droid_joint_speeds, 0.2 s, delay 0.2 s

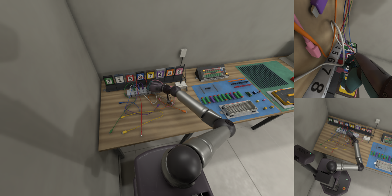R joints 68 110 84 91 -51 23 -135, 672 -23 60, 91 10 -40, -8 99 8, 4, tips 17 34 106, 19 60 108, 7 46 62, -10 44 56, -22 42 51. Torso joints 683. Base. Camera 15 138 762, 60 -12 -79, -19 -98 0

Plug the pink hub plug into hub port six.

[0.04, -0.03, -0.09, 0.10, -0.05, -0.23, 0.12, 1.00, 0.000, 0.000, 0.000, 0.000, 0.000, 0.000, 0.000, 0.000, 0.000, 0.000, 0.000, 0.000, 0.000, 0.000, 0.000, 0.000, 0.000, 0.000, 0.00]
